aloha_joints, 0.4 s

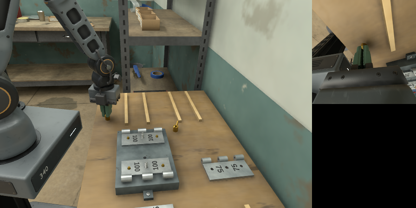R joints -48 16 137 0 26 -41, 267 227 885, 1 0 -100, 100 -3 0, 3. Torso joints 503. Base. Camera 506 -398 1319, -8 85 -52, 99 11 3
[-0.831, 0.282, 2.391, -0.003, 0.462, -0.712, 0.04, 0.503, 0.000, 0.000, 0.000]

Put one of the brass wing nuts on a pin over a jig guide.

[-0.828, 0.196, 2.383, -0.002, 0.556, -0.715, 0.00, 0.503, 0.000, 0.000, 0.001]
